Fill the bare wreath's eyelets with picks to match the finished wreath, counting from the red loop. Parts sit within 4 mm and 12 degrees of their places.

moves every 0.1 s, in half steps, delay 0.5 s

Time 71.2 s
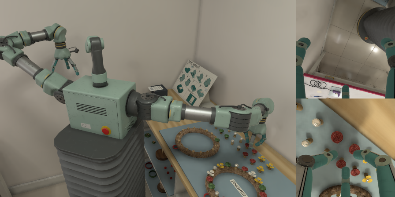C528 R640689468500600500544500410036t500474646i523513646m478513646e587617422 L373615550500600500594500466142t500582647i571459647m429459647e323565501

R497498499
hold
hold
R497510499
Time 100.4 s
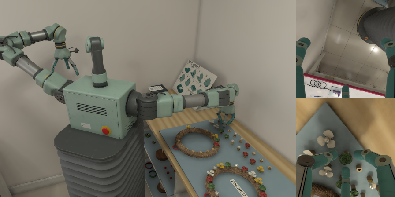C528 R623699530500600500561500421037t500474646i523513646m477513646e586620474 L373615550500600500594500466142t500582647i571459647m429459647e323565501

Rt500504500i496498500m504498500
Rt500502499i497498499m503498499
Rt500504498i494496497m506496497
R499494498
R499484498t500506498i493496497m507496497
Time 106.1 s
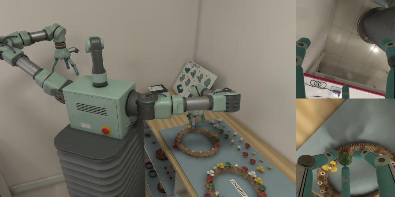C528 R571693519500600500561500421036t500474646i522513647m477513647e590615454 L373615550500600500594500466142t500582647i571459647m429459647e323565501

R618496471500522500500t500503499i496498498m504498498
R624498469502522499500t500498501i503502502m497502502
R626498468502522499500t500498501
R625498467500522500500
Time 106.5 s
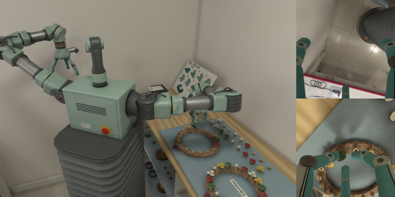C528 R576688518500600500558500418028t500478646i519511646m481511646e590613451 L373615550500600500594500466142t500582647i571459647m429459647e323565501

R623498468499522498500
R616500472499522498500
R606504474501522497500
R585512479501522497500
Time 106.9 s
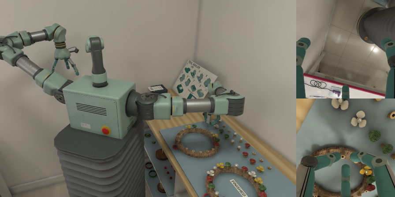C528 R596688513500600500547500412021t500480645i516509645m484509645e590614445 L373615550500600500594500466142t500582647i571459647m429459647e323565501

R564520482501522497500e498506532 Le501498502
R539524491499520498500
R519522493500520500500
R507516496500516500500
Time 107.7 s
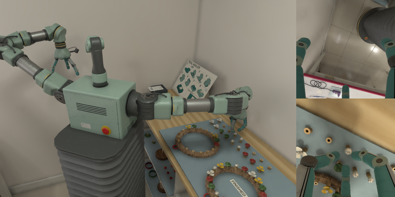C528 R631692505500600500520500402027t500478646i519511647m481511647e590616450 L373615550500600500594500466142t500582647i571459647m429459647e323565501

R497512499
R497524499
R497528499
R499520498
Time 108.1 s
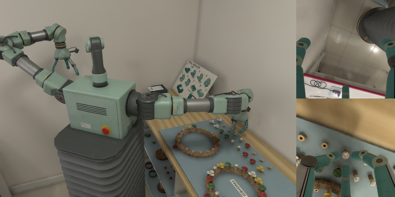C528 R632694505500600500514500401027t500478646i519511647m481511647e590617450 L373615550500600500594500466142t500582647i571459647m429459647e323565501

hold
hold
hold
Rt500504500i497498500m504497500
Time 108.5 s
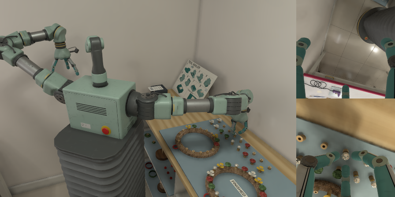C528 R632696505500600500514500401027t500478646i519511647m481511647e590618451 L373615550500600500594500466142t500582647i571459647m429459647e323565501

Rt500505500i496497500m505497500
Ri496497500
Rt500501500i499499500m502499499
Rt500504498i495497497m506497497
Rt500502500i498499500m502499500
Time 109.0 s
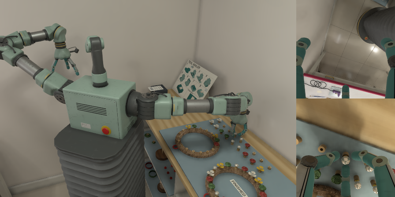C528 R632699505500600500514500401027t500478646i519511647m481511647e590619451 L373615550500600500594500466142t500582647i571459647m429459647e323565501

Rt500502499i496498499m503498499
Rt500504498i494496497m506496497
R499494498
R499484498t500505498i494496497m507496497
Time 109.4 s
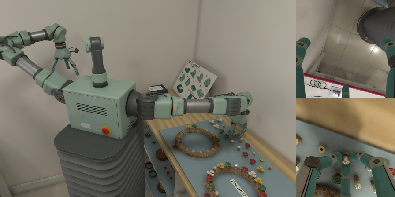C528 R632699505500600500514500401018t500483646i515509647m486508647e590619451 L373615550500600500594500466142t500582647i571459647m429459647e323565501

R499470498m506497497
R497458499
R493452500
R476452503
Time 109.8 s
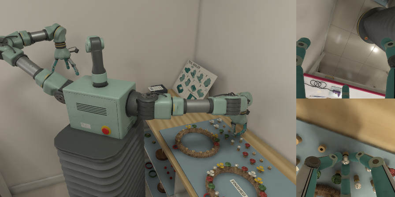C528 R632699505500600500514500401015t500484646i513508646m487507646e590619451 L373615550500600500594500466142t500582647i571459647m429459647e323565501

R456456508
R432466515
R411476519
R395488524
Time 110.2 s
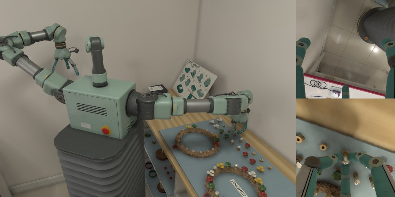C528 R632694505500600501514500401014t500484646i513507646m488507646e590617450 L373615550500600500594500466142t500582647i571459647m429459647e323565501

R391492524
R389496525
R389498525
R391498524
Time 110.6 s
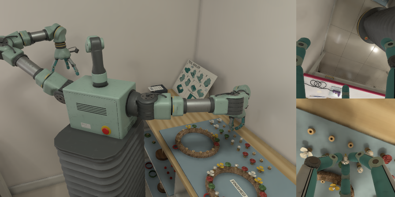C528 R626688506500600501514501401014t500484646i513507646m488507646e590614446 L373615550500600500594500466142t500582647i571459647m429459647e323565501

R395498524e499494522
R409496520e499492526
R425496515
R445498510
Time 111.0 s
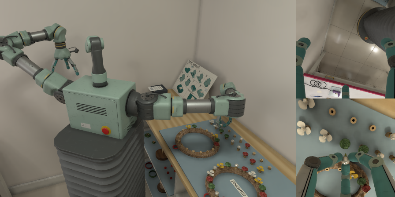C528 R608687511501600501514500401014t500484646i513507646m488507646e590614443 L373615550500600500594500466142t500582647i571459647m429459647e323565501

R462498507
R479498504
R488498500
R495498499
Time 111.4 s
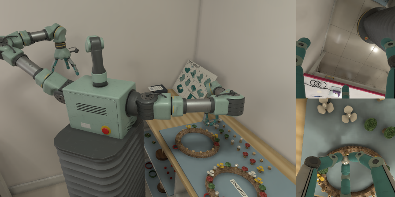C528 R590687515501600501514500401014t500484646i513507646m488507646e590613446 L373615550500600500594500466142t500582647i571459647m429459647e323564501

hold
hold
hold
R499506498
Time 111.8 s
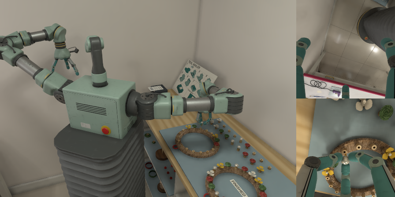C528 R581687517500600500514500401014t500484646i513507646m488507646e590613448 L373615550500600500594500466142t500582647i571459647m429459647e323565501

R498514497
R498518497
R499516498
R499514498
R499510498
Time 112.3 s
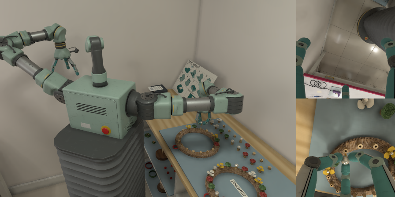C528 R581687517500600500514500401014t500484646i513507646m488507646e590613448 L373615550500600500594500466142t500582647i571459647m429459647e323565501

R499506498
R499500498500500500500
hold
hold
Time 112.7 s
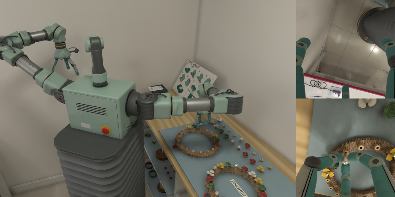C528 R581690517500600500514500401014t500484646i513507646m488507646e590614449 L373615550500600500594500466142t500582647i571459647m429459647e323565501

R499504498
R499510498
R499512498
R499508498t500503499i495498498m504497498
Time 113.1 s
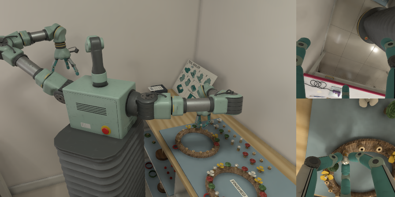C528 R581692517500600500514500401014t500484646i513507646m488507646e590615449 L373615550500600500594500466142t500582647i571459647m429459647e323565501

R499504498t500501499i498499499m501499499
Rt500499500i501500500m499500500
Rt500498500i502501500m498501500
Rt500497500i503502500m497502500
Rt500496500i503502500m497502500
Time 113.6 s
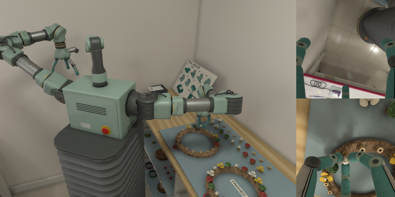C528 R581693517500600500514500401014t500484646i513507646m488507646e590615449 L373615550500600500594500466142t500582647i571459647m429459647e323565501

Rt500497500i503502500m496503500
Ri503502500
R499496498m497502500
R499486498t500499500
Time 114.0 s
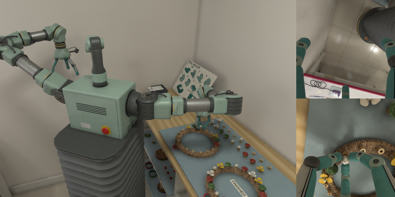C528 R581694517500600500514500401017t500483646i514508646m487507646e590616449 L373615550500600500594500466142t500582647i571459647m429459647e323565501

R501476497m499501501
R512466493
R528464485
R554472474
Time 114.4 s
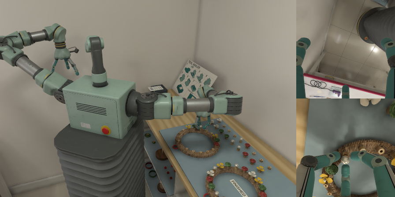C528 R581694517500600500514500401025t500479646i518510646m483510646e590616449 L373615550500600500594500466142t500582647i571459647m429459647e323565501

R578484462
R596492454
R607496449
R612498446
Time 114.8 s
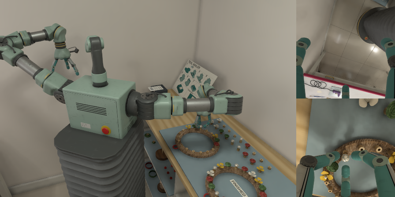C528 R581691516500600500514500401028t500478646i519511646m481511647e590615448 L373615550500600500594500466142t500582647i571459647m429459647e323565501

R613498448
R613498448
R612496449
R607500449
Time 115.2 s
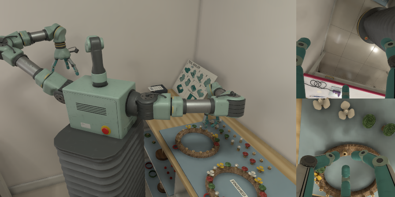C528 R596688510500600500514500401028t500478646i519511646m481511647e590614440 L373615550500600500594500466142t500582647i571459647m429459647e323565501

R596504454
R578514462
R558520472
R536524483
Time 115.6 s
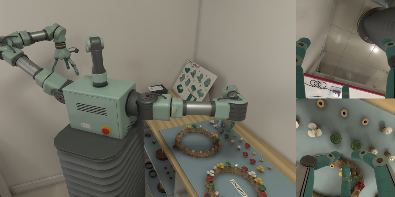C528 R613688502499600500514500401028t500478646i519511646m481511647e590615437 L373615550500600500594500466142t500582647i571459647m429459647e323565501

R519522489
R506516494
hold
hold
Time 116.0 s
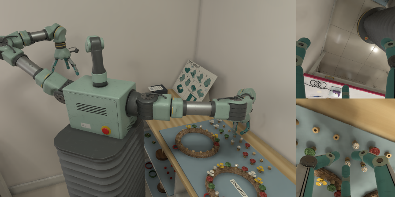C528 R631689494499600500514500401028t500478646i519511646m481511647e590616438 L373615550500600500594500466142t500582647i571459647m429459647e323565501

R497498499
hold
hold
hold
